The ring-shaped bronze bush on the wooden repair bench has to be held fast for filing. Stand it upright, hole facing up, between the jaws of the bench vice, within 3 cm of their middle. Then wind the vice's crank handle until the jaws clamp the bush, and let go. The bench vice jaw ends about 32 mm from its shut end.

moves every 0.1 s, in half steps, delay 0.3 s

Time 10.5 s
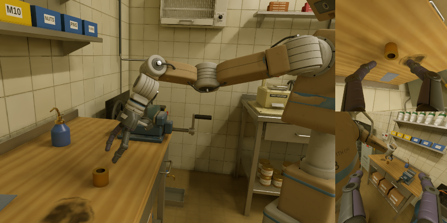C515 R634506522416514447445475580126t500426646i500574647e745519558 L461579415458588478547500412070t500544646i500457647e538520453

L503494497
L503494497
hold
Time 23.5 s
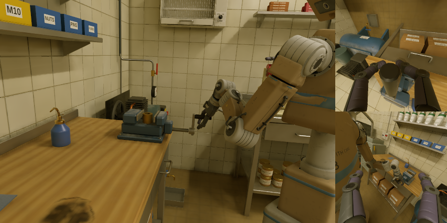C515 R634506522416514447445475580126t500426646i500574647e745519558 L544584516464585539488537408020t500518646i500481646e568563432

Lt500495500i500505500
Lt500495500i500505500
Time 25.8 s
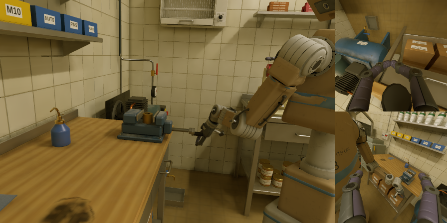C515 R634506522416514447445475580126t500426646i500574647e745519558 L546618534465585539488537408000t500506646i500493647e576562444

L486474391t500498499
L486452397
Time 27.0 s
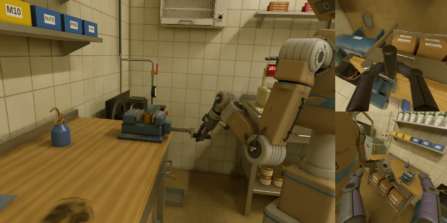C515 R634506522416514447445475580126t500426646i500574647e745519558 L541592495464585539488537408000t500509647i500494646e580570413

L516496602t500492498i500506498
L515520596
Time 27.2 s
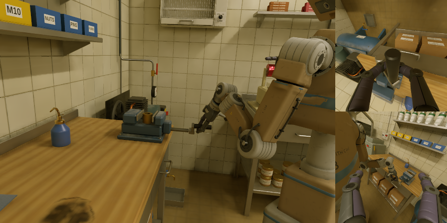C515 R634506522416514447445475580126t500426646i500574647e745519558 L541584503464585539488537408000t500508646i500495646e576568423

L514544592
L510564578t500495498i500505498
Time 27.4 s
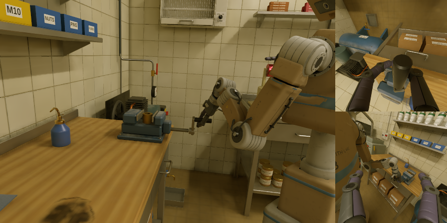C515 R634506523416514447445475580126t500426646i500574647e745519558 L543582514464585539488537408000t500507646i500494646e572565432

L508580560t500496498i500504498
L505588537
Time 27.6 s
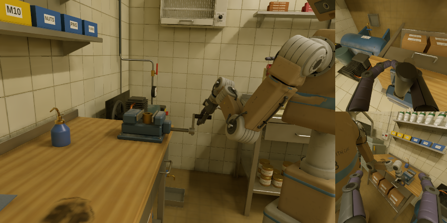C515 R634506522416514447445475580126t500426646i500574647e745519558 L545585527464585539488537408000t500506647i500494647e569560443

L505592515
L500596489
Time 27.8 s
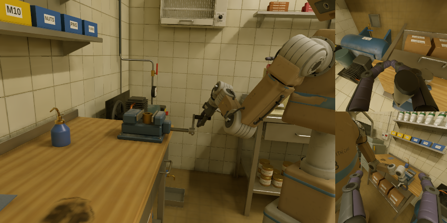C515 R634506522416514447445475580126t500426646i500574647e745519558 L546591534464585539488537408000t500506647i500493647e569559445

L494590461t500497498
L491580439i500504498
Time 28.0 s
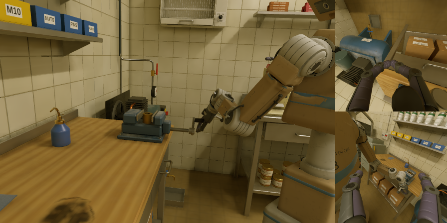C515 R634506522416514447445475580126t500426646i500574647e745519558 L546600539464585539488538408000t500506647i500493647e570558448

L489564420
L487544405
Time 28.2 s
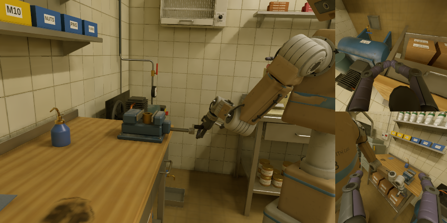C515 R634506523416514447446475580126t500426646i500574647e745519558 L547610539464585539488537408000t500506646i500493647e571558448

L487520403
L488496407
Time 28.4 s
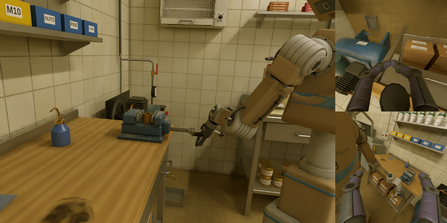C515 R634506522416514447445475580126t500426646i500574647e745519558 L546619534464585539488537408000t500506646i500493646e571561443

L491488428
L494492461
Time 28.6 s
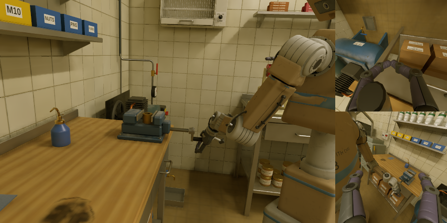C515 R634506522416514447445475580126t500426646i500574647e745519558 L544624524464585539488537408000t500506646i500493646e570564434

hold
hold
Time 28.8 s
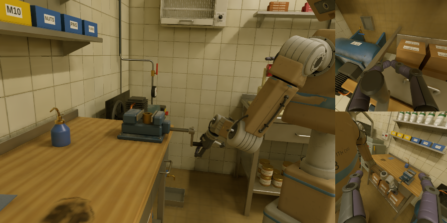C515 R634506522416514447445475580126t500426646i500574647e745519558 L543624515464585539488537408000t500506646i500492646e569565425

hold
L494486466
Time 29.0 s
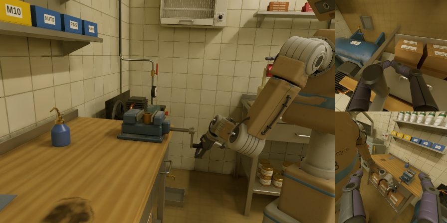C515 R634506522416514447445475580126t500426646i500574647e745519558 L543623512464585539488537408000t500506646i500492646e568566421

L492472440
L489452424
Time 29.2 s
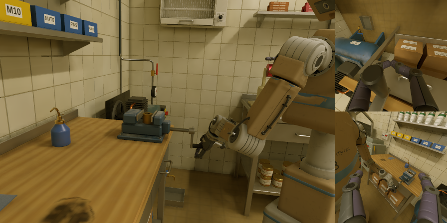C515 R634506523416514447445475580126t500426646i500574647e745519558 L543624512464585539488537408000t500506646i500492646e568566421

L489434424
L490416437
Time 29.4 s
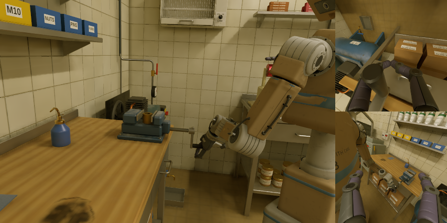C515 R634506523416514447445476580126t500426646i500574647e745519558 L542623510464585539488537408000t500506646i500492646e568566419

L494406457
L496404480
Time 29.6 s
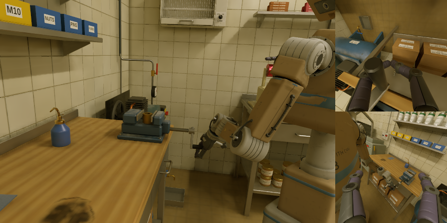C515 R634506522416514447445475580126t500426646i500574647e745519558 L542618503465585539488537408000t500506646i500492646e569566412

L498406501t500496498i500508497
L503412527e506500569
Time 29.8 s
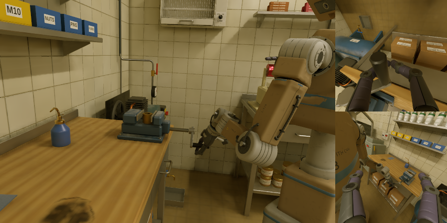C515 R634506522416514447445475580126t500426646i500574647e745519558 L541610496465585540487538408000t500505646i500491646e573568407

L507418551i500506498
L509434572i500505498
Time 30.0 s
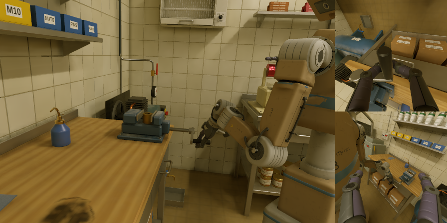C515 R634506522416514447445475580126t500426646i500574647e745519558 L540597494465585539488537408000t500506646i500491647e585571414

L512452588
L513476597i500505498
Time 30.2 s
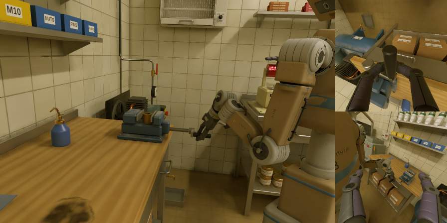C515 R634506522416514447445475580126t500426646i500574647e745519558 L541591496465585539488537408000t500509647i500494646e585571417

L513496597t500492498i500506498
L513518595
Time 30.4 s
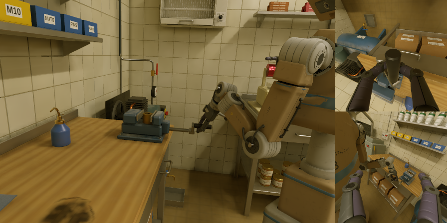C515 R634506522416514447445475580126t500426646i500574647e745519558 L542584503465585539488538408000t500508646i500495646e581569425

L512540588i500506498
L511560576t500495498i500505498
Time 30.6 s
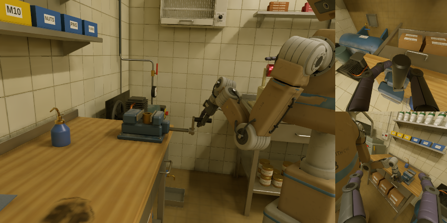C515 R634506523416514447445476580126t500426646i500574647e745519558 L543582514464585539488537408000t500508646i500495646e576566434

L509574561i500504498
L504584540t500496498
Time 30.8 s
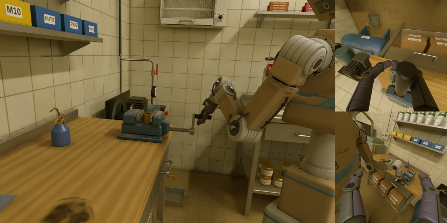C515 R634506522416514447445475580126t500426646i500574647e745519558 L544583524464585539488537408000t500506647i500494646e571562440

L502590521
L501592497
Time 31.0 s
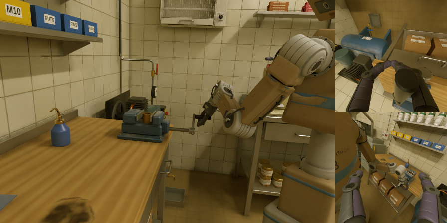C515 R634506522416514447446475580126t500426646i500574647e745519558 L546590533464585539488537408000t500506647i500494647e568558445

L497590473
L493582449t500497498i500504498
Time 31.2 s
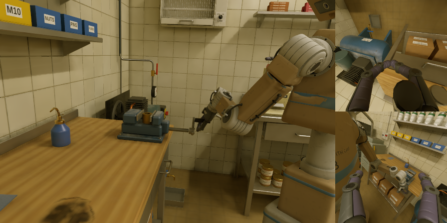C515 R634506522416514447445475580126t500426646i500574647e745519558 L546599538464585539488537408000t500506646i500493647e567557447

L491568430
L490548415
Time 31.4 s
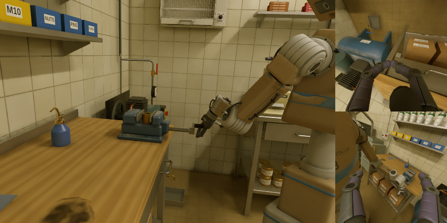C515 R634506523416514447446475580126t500426646i500574647e745519558 L546609539464585539488537408000t500506646i500493646e567556448

L489532404
L488508396
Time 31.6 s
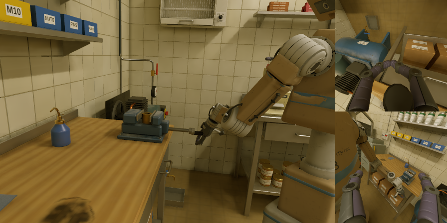C515 R634506523416514447445475580126t500426646i500574647e745519558 L546618535464585539488537408000t500506646i500493646e567558444

L487484394
L486462397
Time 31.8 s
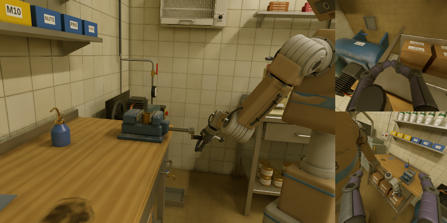C515 R634506522416514447445475580126t500426646i500574647e745519558 L545623527464585539488537408000t500506646i500493646e566561437

L487444405
L490428422
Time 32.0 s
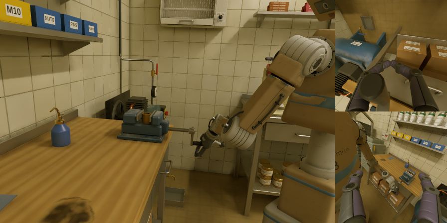C515 R634506523416514447445475580126t500426646i500574647e745519558 L543625517464585539488537408000t500506646i500493646e564563426

L492410440
L493402464501500502500
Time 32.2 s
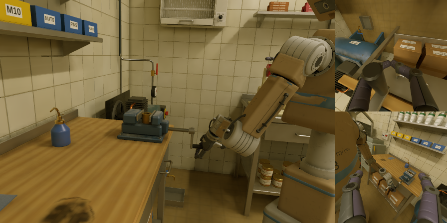C515 R634506522416514447445475580126t500426646i500574647e745519558 L542621507464585539488538408000t500506646i500492646e563564416

L494402481
L498406505
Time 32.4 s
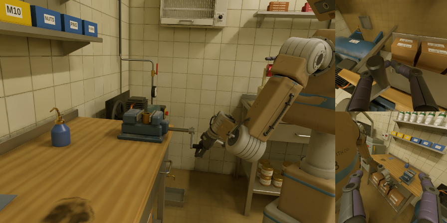C515 R634506522416514447445475580126t500426646i500574647e745519558 L541614499465585539488538408000t500506646i500492646e565564408

L503410527t500495498i500508497
L506418554i500505498
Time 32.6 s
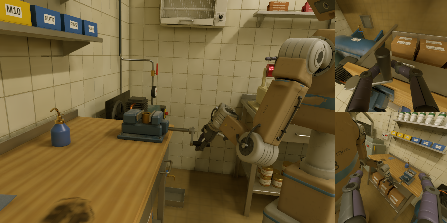C515 R634506522416514447445475580126t500426646i500574647e745519558 L541604495465585540487538408000t500505645i500491647e576568408

L508432575t500491497i500505499
L510456589i500504499
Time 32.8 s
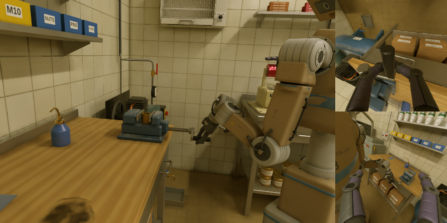C515 R634506522416514447445475580126t500426646i500574647e745519558 L541595494465585540487537408000t500508647i500492646e587571417

L511476596i500505498
L512494588t500492497
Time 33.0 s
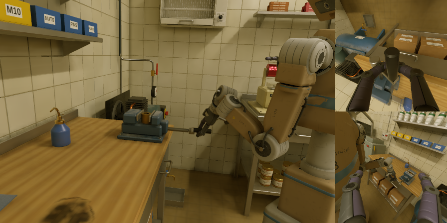C515 R634506522416514447445475580126t500426646i500574647e745519558 L541587499465585540487538408000t500509647i500495645e589570426

L511508576
L509518555
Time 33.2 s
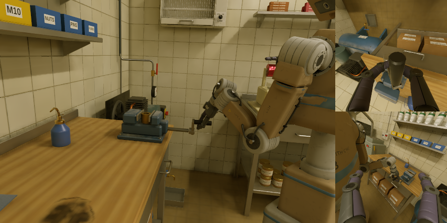C515 R634506522416514447445475580126t500426646i500574647e745519558 L542582509464585540487537408000t500508647i500495646e583567434

L505520537t500494498i500504499
L502512521t500495498
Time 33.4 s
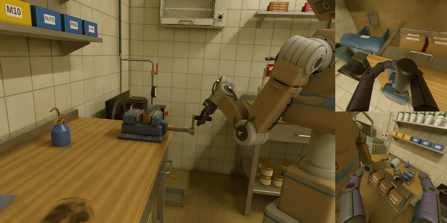C515 R634506522416514447445475580126t500426646i500574647e745519558 L544582519464584539487537408000t500507647i500495646e577564439

Li500503499
hold
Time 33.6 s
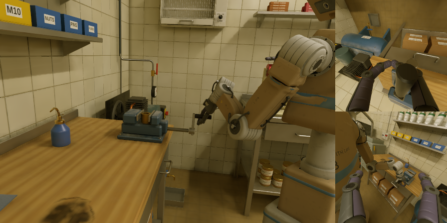C515 R634506522416514447445475580126t500426646i500574647e745519558 L544584525464584539487537408000t500507647i500494646e572561442

hold
L501502508i500503498
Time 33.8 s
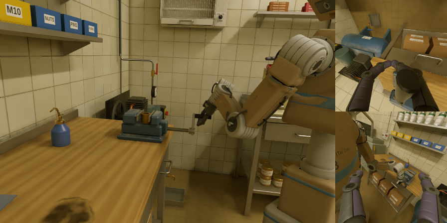C515 R634506522416514447445475580126t500426646i500574647e745519558 L545585527464584540487538408000t500507647i500494646e571561443

L503504512
L503504516
